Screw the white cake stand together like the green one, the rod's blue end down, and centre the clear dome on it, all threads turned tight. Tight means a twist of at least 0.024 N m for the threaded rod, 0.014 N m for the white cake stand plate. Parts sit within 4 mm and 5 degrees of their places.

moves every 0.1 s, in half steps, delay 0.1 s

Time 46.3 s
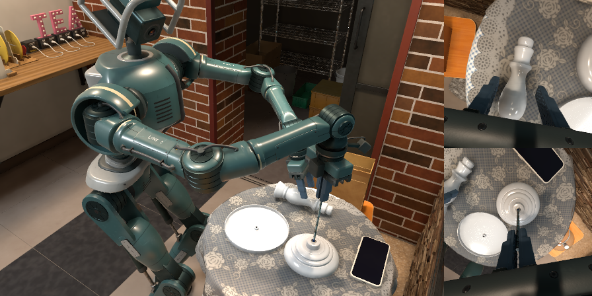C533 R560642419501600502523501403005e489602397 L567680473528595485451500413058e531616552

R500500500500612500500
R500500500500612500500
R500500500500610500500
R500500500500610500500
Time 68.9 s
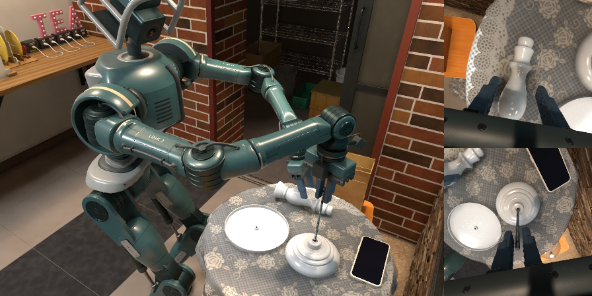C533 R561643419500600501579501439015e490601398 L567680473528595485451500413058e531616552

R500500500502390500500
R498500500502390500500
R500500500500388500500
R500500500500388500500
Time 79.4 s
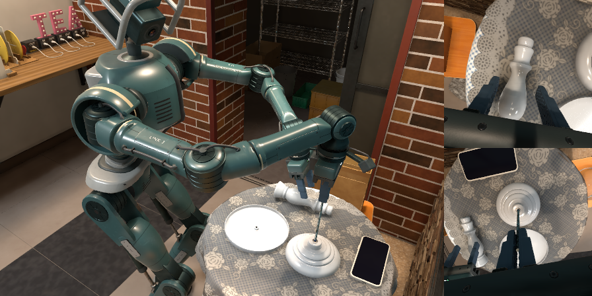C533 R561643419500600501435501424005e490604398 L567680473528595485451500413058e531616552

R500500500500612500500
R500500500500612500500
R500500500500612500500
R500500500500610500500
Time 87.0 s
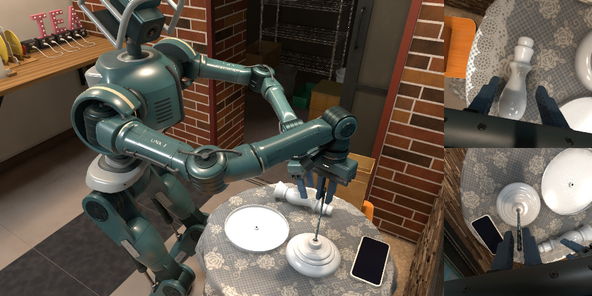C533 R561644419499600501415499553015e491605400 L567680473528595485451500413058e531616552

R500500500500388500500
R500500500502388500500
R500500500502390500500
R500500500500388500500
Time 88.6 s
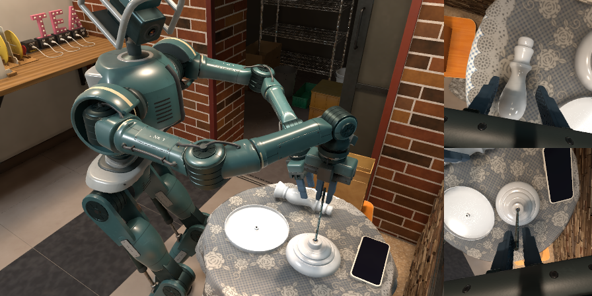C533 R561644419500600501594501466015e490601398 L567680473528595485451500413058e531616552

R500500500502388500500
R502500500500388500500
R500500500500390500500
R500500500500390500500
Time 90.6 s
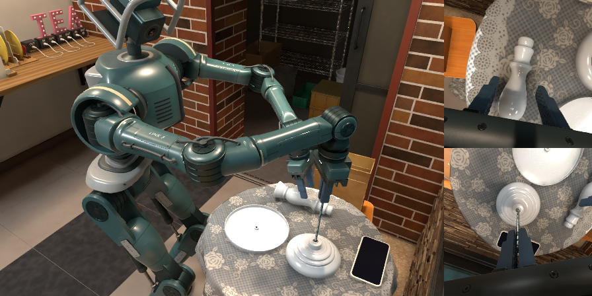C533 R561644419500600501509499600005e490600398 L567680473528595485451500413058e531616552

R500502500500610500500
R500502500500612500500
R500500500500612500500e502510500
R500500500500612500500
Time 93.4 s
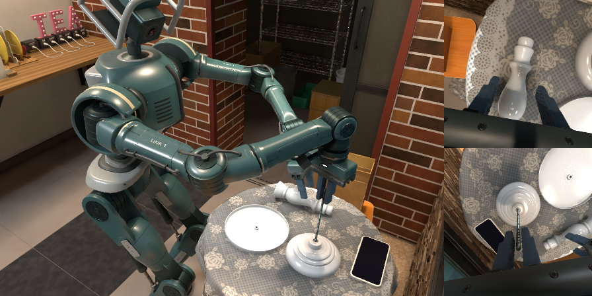C533 R561644419500600501428499569015e491606400 L567680473528595485451500413058e531616552

R500500500500388500500
R500502500500388500500
R500500500500388500500
R500500500500388500500
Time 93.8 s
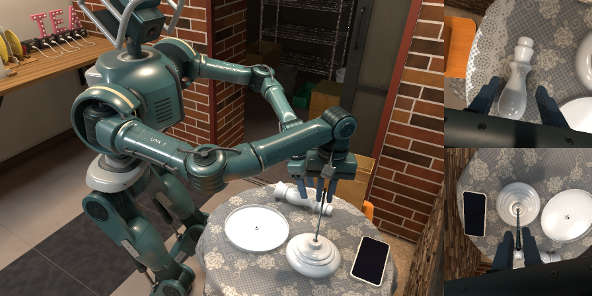C533 R561644419500600501400500493015e491604399 L567680473528595485451500413058e531616552

R500500500500388500500
R500500498502388500500
R500500498500388500500
R500500500500390500500
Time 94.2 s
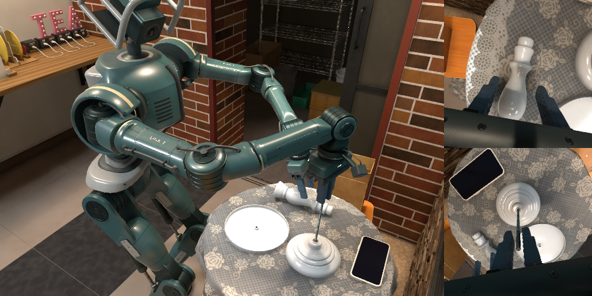C533 R561644419500600501439501421015e490603398 L567680473528595485451500413058e531616552

R500500502500388500500
R500500500500388500500
R500500500500388500500
R500500500500390500500
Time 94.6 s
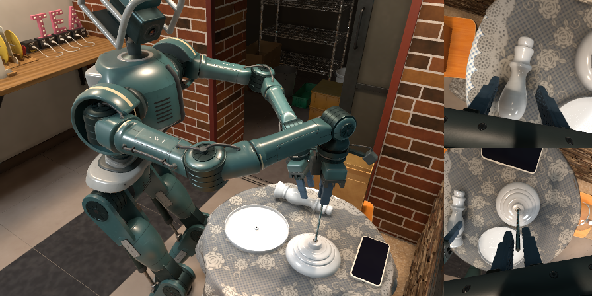C533 R561644419500600501518501402015e490602398 L567680473528595485451500413058e531616552

R500500500500388500500
R500500500500388502500
R500500500500388502500
R500500500502390500500
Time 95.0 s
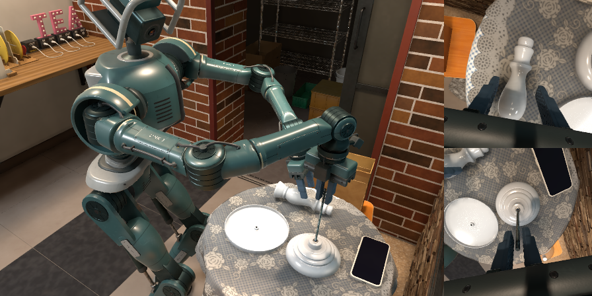C533 R561644419500600501585501448015e490601398 L567680473528595485451500413058e531616552

R500500500502390500500
R500500500500388500500
R500500500500388500500
R500500500500388500500
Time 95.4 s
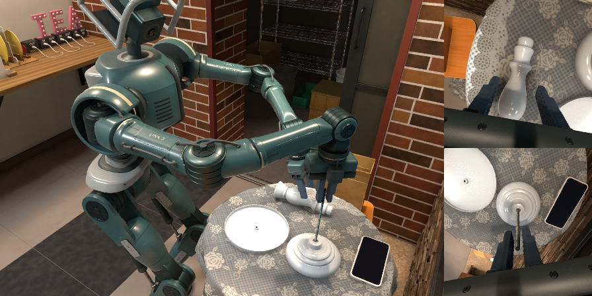C533 R561644419500600501596500528015e490600398 L567680473528595485451500413058e531616552

R500500500500388500500
R500500500500388500500
R498500500500390502500
R498500500500390502500
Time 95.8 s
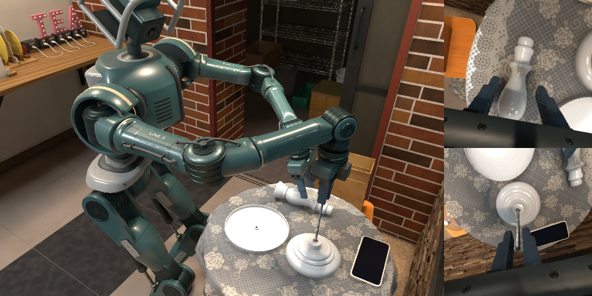C533 R561644419500600501544499590015e490600398 L567680473528595485451500413058e531616552

R500500500500394500500
R500500500500434500500
R500500500500476500500
hold
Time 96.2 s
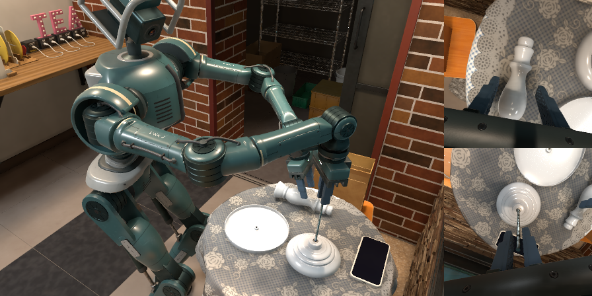C533 R561644419499600501485499599015e490599398 L567680473528595485451500413058e531616552

hold
R500500500500500500485
hold
hold
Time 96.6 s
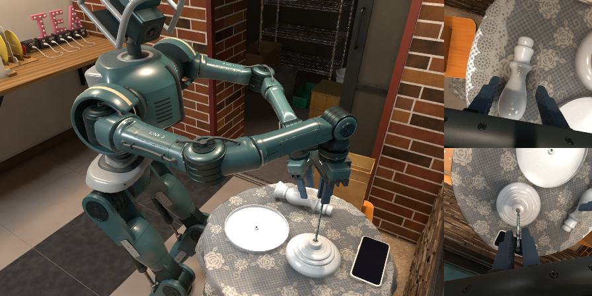C533 R561644419500600501484499599006e490599398 L567680473528595485451500413058e531616552

hold
hold
R500502500
R500504500500508500500
R500504498500544500500
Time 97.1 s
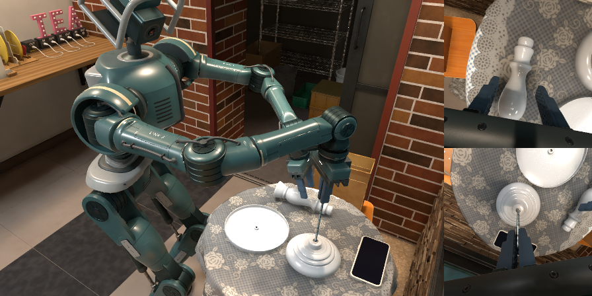C533 R561644419500600501487499599005e490599398 L567680473528595485451500413058e531616552

R500504498500584500500
R500504500500602500500
R500504500498608500500
R500504500498606500500e502510502
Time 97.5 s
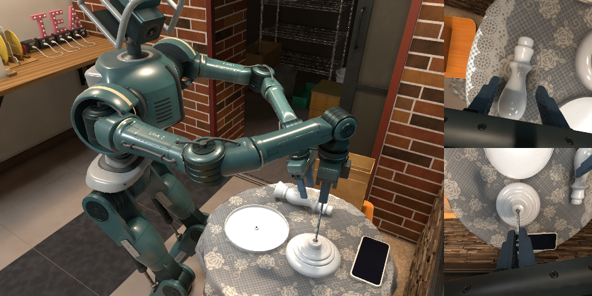C533 R561644419500600501553499585005e490600398 L567680473528595485451500413058e531616552

R500504500500606500500
R500504498500608500500
R500504498500608500500
R500504500498608500500
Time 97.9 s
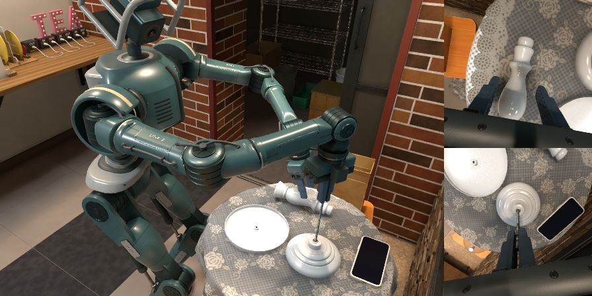C533 R561644419500600502598500522005e490601398 L567680473528595485451500413058e531616552

R500504500498608502500
R500504500500606502500
R500504498500606500500
R500504500500608500500
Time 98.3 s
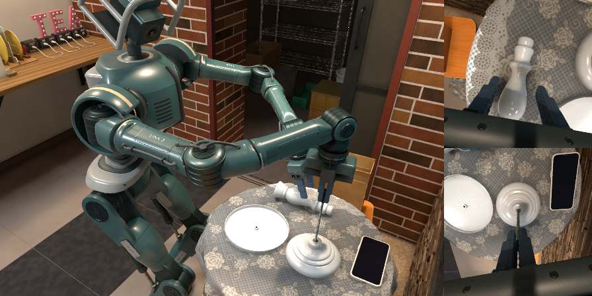C533 R561644419500600502584501446005e490602398 L567680473528595485451500413058e531616552

R500504500500608500500
R500504500500606502500
R500504500500608502500
R500504500500608500500
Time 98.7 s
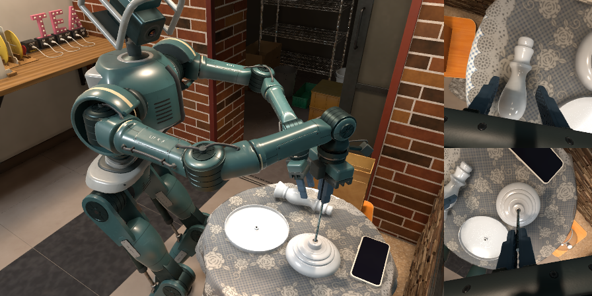C533 R561644419501600502520502402005e490602398 L567680473528595485451500413058e531616552

R500504500500606500500
R500504500500608502500
R500504500500606502500e503512506
R500504500500606500500
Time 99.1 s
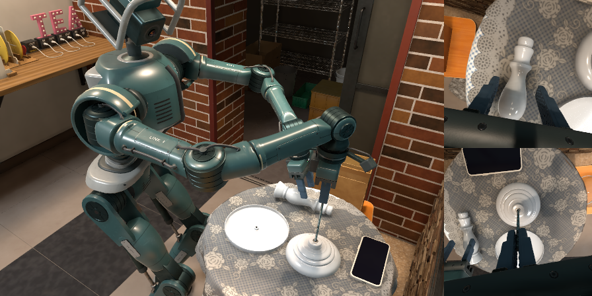C533 R561644419500600501444501417005e490604398 L567680473528595485451500413058e531616552

R500504500500608500500
R500504500500606500500
R500504500500608500500
R500504500500608500500
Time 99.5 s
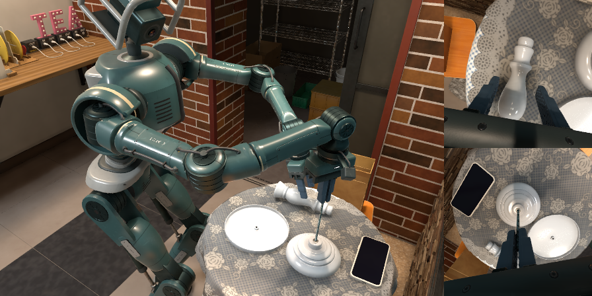C533 R561644419500600501402501482005e490605399 L567680473528595485451500413058e531616552

R500504500500598500500
R500504498500562500500
R500504498500524500500
hold
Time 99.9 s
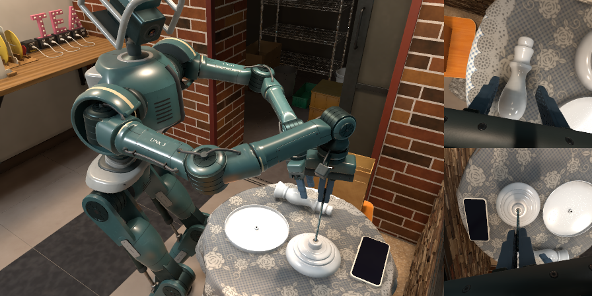C533 R561644419500600500404500529005e491605399 L567680473528595485451500413058e531616552

hold
R500504500500542500500
R500504500500582500500
R502504500500596500500
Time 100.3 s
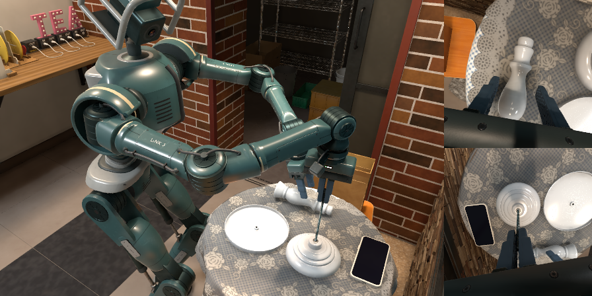C533 R561644419500600500417500556005e491606399 L567680473528595485451500413058e531616552

R502504500500590500500
R500504500500558500500
hold
hold
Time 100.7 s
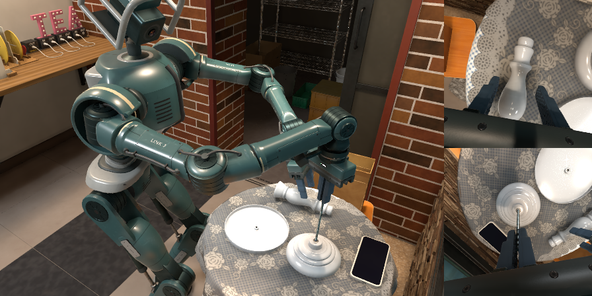C533 R561644419499600501448499585005e491606400 L567680473528595485451500413058e531616552

hold
R500500500
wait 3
R500500500500500500519 L504508497
L508518497
L509530495
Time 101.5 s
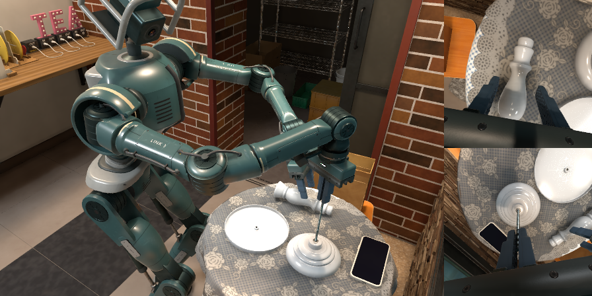C533 R561644419499600501448499585012e491606400 L568681472528595484451500413058e531617551

R502500500500492500500 L511536492
R500502500500454500500 L511538492
R500504500500414500500 L511536494
R500502500500396500500 L507530495
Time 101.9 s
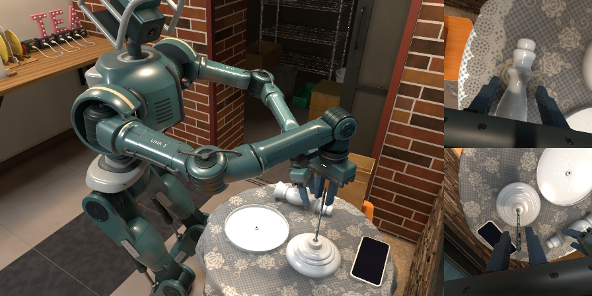C533 R561645419499600501429499571024e491606400 L570689471528595485451500413058e530621548

R500500500502392500500 L505520495
R500500500502390500500 L504510499
R500500498500390500500
R500500498500390500500 L500500500
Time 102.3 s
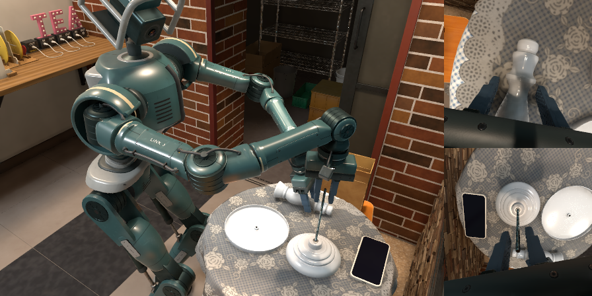C533 R561645419500600501400500497024e490605399 L571692470528595485451500413058e530622546

R500500500500392500500
R500500500500392500500
R500500500500390500500
R500500500500390500500
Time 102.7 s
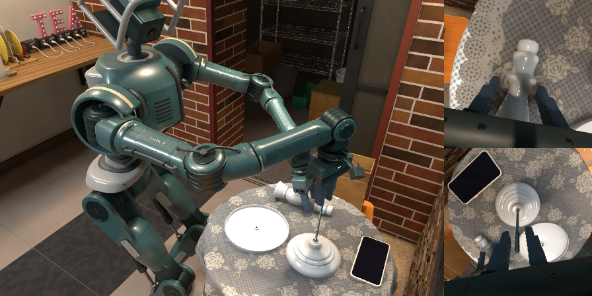C533 R561645419500600501433501425024e490604398 L571692470528595485451500413058e530622546

R500502500500390500500
R500500500502390500500
R500500500502392500500
R500500500500392500500
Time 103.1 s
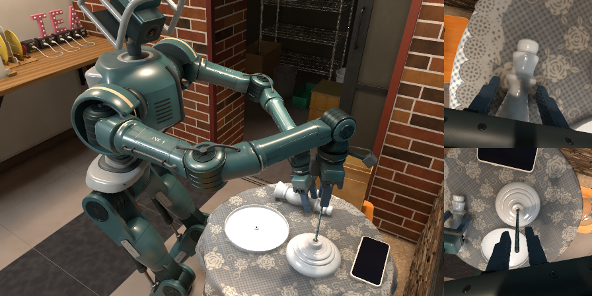C533 R561645419500600502510502401024e490603398 L571692470528595485451500413058e530622546

R500500500500398500500
R500500500500436500500
R500500500500476500500
hold
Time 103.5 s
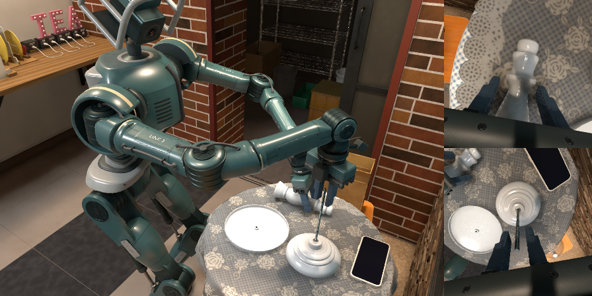C533 R561645419500600502564501423024e490602398 L571692470528595485451500413058e530622546

L500500500500500500460
L500500500500500500460
L500500500500500500460
L500500500500500500460
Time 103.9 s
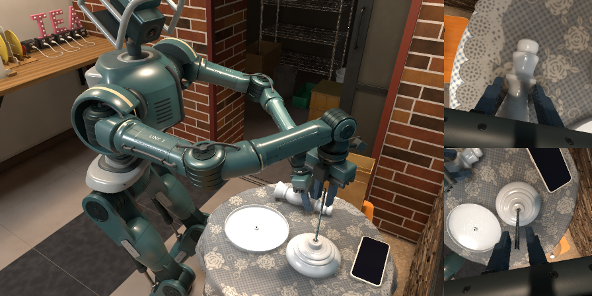C533 R561645419500600502564501423024e490602398 L571692470528595485451500413039e530622546

L500500500500500500490
L500500500500500500490
L500500500500500500490
L500500500500500500490
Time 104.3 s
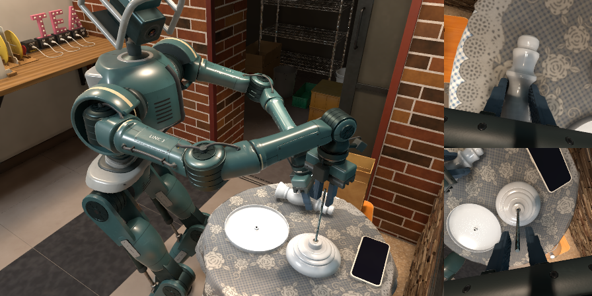C533 R561645419500600502564501423024e490602398 L571692470528595485451500413033e530622546

hold
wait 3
R500488500 L506496497
R500474500 L513490494
R500456500 L517478489
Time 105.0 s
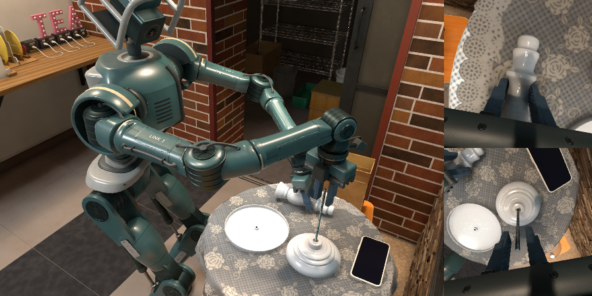C533 R561643419500600502564501423024e490601398 L572692470528595485451500413033e530622545

R500446500 L517468489
R500452500 L513468494
R500468500 L508474499
R500484500 L504486499
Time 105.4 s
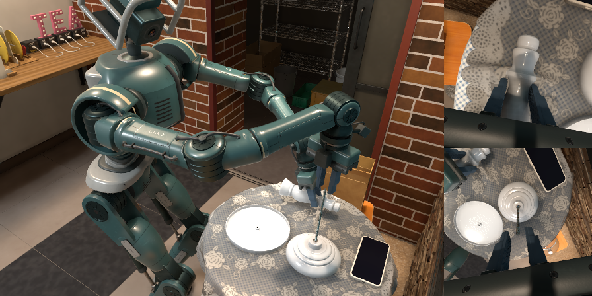C533 R561633419500600502564501423024e491596400 L575686468528595484451500413033e530619544

hold
hold
hold
hold
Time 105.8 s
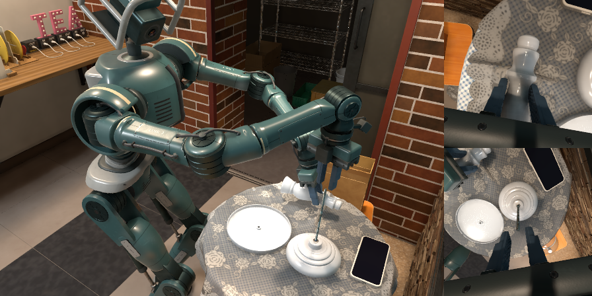C533 R561632419500600502564501423024e491595400 L575685468528595484451500413033e530619544

hold
hold
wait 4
L497496496498504498500
L493494493497510494500
